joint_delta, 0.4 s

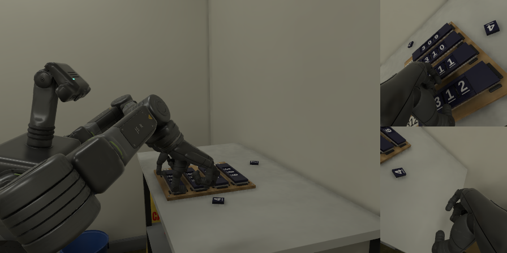R joints 134 50 -90 118 87 -81 59, 489 -150 118, 0 0 -100, 98 20 0, 27, tips 16 17 107, 16 75 108, 7 44 74, -10 41 66, -21 39 59. L joints 140 54 -107 136 76 -84 91, 443 190 37, 0 1 -100, -98 -17 0, 28, tips 16 -17 107, 16 -76 107, 6 -44 74, -10 -40 66, -21 -39 59. Torso joints 134. Base. Camera 425 -807 404, 8 98 -19, 100 -9 -3

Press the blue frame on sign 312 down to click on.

R499500499500499501500500t500500500i500500500m500500499r500500499l500500499 L535613525419546489299501t500501500i500499500m500500500r500500500l500500500 B500500500
